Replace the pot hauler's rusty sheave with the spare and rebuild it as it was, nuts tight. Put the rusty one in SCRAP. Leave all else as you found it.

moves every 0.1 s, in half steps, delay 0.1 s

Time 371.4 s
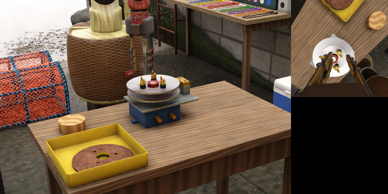C521 R490620645500600500407500536046e466498734

R485430557500478500540
R479446580500470502540
R473460600502464502540
R472464607502460500540
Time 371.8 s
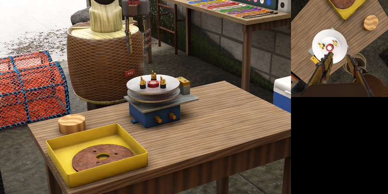C521 R486608660500600499401500517055e462486750

R471470611502460500540
R471472609502460500538
R474472602502462500500
R476476590502466502500
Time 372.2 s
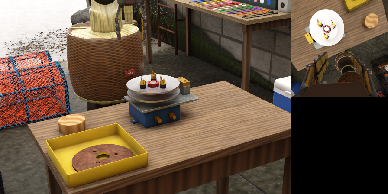C521 R480602682501600499401501488089e456477769

R482482566502476502500
R489488543502484500500
R494494519502492500500
hold
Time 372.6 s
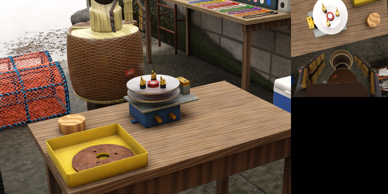C521 R477600692500600499403500475101e454475779

hold
hold
hold
hold
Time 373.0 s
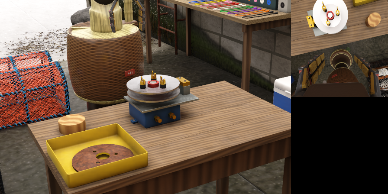C521 R477600692500600500403500475101e454475778

R498496504
hold
hold
R498498502
